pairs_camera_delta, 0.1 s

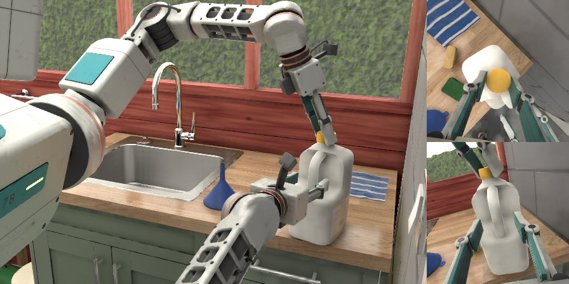R 205 88 975, 55 -16 82, 84 18 -52, 58. L 253 -21 1024, 41 84 36, 20 31 -93, 42. Camera 543, 1 -95 -31

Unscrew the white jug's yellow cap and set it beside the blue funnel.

R: position x=+17 y=-6 z=+26 rotation rx=-0.1 ry=+0.2 rz=-0.1 | L: position x=-2 y=-3 z=-1 rotation rx=-0.1 ry=+0.0 rz=-0.1 grip=-10
